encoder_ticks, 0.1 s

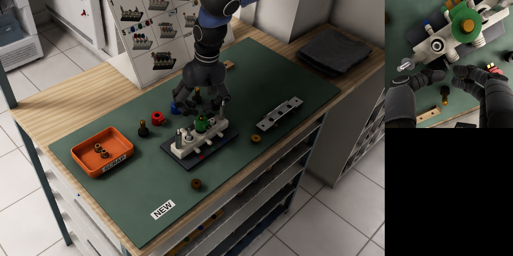R joints 110 25 -115 102 -69 11 115, 781 -79 47, 5 1 -100, 63 77 4, 12, tips 0 -18 158, 15 17 160, -15 16 160. Torso joints 605. Base. Camera 297 534 785, 44 -54 -72, -75 -66 4
3302,2334,737,3209,1261,2176,3356,12,0,-18,158,15,17,160,-15,16,160,605,0,0,2048

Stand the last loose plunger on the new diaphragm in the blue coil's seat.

3299,2335,736,3208,1264,2174,3350,10,0,-17,158,15,16,160,-15,15,160,605,0,0,2048
